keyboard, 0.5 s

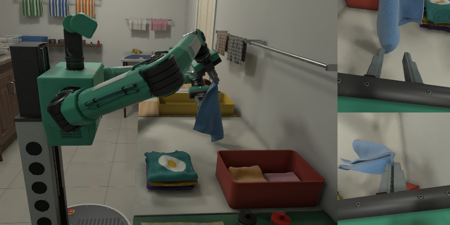R 209 272 1173, 53 79 32, 81 -58 8, 3. L 190 450 1350, 13 47 -88, -99 10 -10, 34. Base. Camera 610, 1 34 94, 100 -3 0

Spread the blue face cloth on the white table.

-
